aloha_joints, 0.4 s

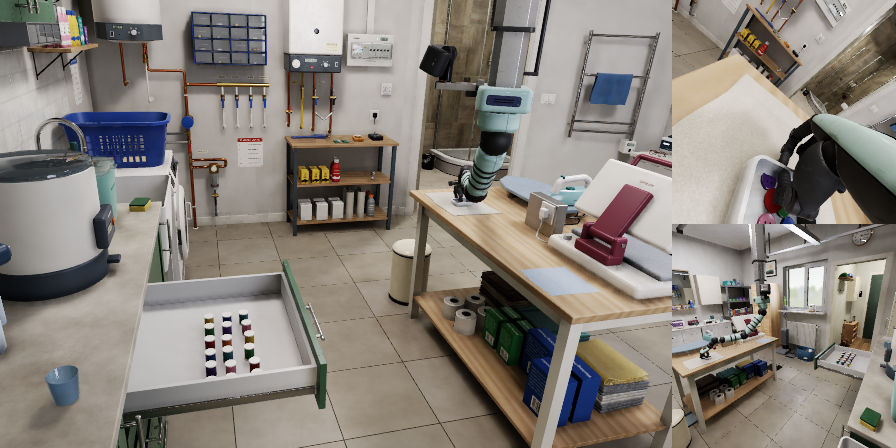R joints 84 38 58 1 -51 -13, 79 -720 57, -12 -16 -98, 27 -96 12, 0, tips 15 35 109, 21 52 110, 5 45 62, -12 43 55, -28 40 51. Torso joints 241. Base. Camera 149 1845 872, 21 -91 -37, -97 -24 4
[1.468, 0.659, 1.017, 0.011, -0.895, -0.230, 0.00, 0.015, 0.035, 0.109, 0.021, 0.052, 0.110, 0.005, 0.045, 0.062, -0.012, 0.043, 0.055, -0.028, 0.040, 0.051, 0.241, 0.000, 0.000, 0.000]

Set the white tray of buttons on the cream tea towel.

[1.473, 0.616, 1.201, -0.003, -1.008, -0.205, 0.16, 0.015, 0.023, 0.110, 0.022, 0.067, 0.110, 0.005, 0.044, 0.072, -0.012, 0.042, 0.060, -0.028, 0.039, 0.055, 0.241, 0.000, 0.000, 0.000]
